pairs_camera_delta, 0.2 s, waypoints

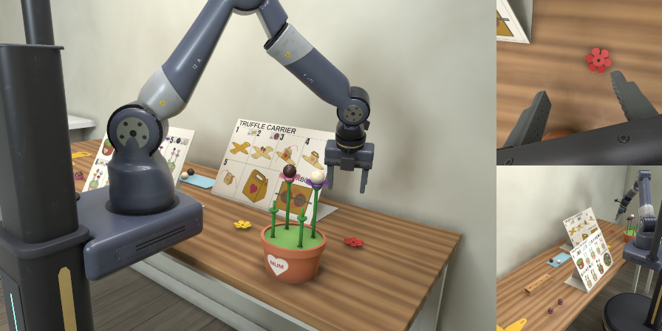R 250 51 957, 8 82 57, 95 11 -29, 68. Base. Camera 475, 2 -96 -27

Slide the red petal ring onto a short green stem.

position x=+25 y=+37 z=+21 rotation rx=-0.2 ry=-0.9 rz=-0.3 | base forward=+0 left=+0 turn_left=+0.0
